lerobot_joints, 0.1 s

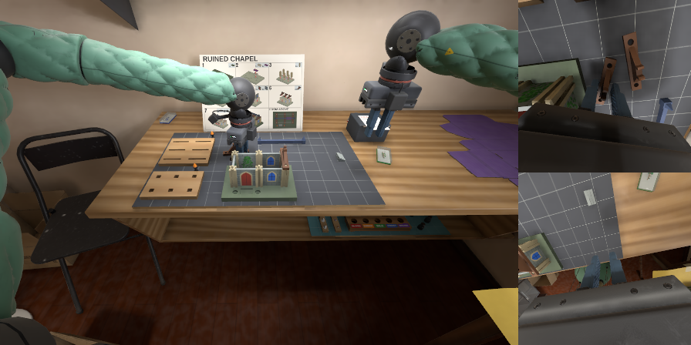R joints 100 46 -85 114 -79 98 -125, 691 -164 181, 0 0 -100, 22 -97 0, 19. L joints 114 46 -120 115 101 -73 146, 702 201 34, 0 0 -100, 99 -13 0, 24. Torso joints 514. Camera 145 19 462, 74 17 -65, 22 -98 0
{"right_j1.pos": 99.9, "right_j2.pos": 46.5, "right_j3.pos": -84.8, "right_j4.pos": 113.6, "right_j5.pos": -79.2, "right_j6.pos": 98.1, "right_j7.pos": -124.8, "right_grip.pos": 17, "left_j1.pos": 114.5, "left_j2.pos": 46.0, "left_j3.pos": -120.0, "left_j4.pos": 114.8, "left_j5.pos": 100.5, "left_j6.pos": -72.5, "left_j7.pos": 145.5, "left_grip.pos": 21, "t1.pos": 513.8}

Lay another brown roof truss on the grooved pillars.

{"right_j1.pos": 99.9, "right_j2.pos": 46.5, "right_j3.pos": -84.8, "right_j4.pos": 113.5, "right_j5.pos": -79.2, "right_j6.pos": 98.1, "right_j7.pos": -124.8, "right_grip.pos": 17, "left_j1.pos": 114.6, "left_j2.pos": 46.1, "left_j3.pos": -120.0, "left_j4.pos": 114.9, "left_j5.pos": 100.1, "left_j6.pos": -72.4, "left_j7.pos": 145.6, "left_grip.pos": 0, "t1.pos": 513.8}
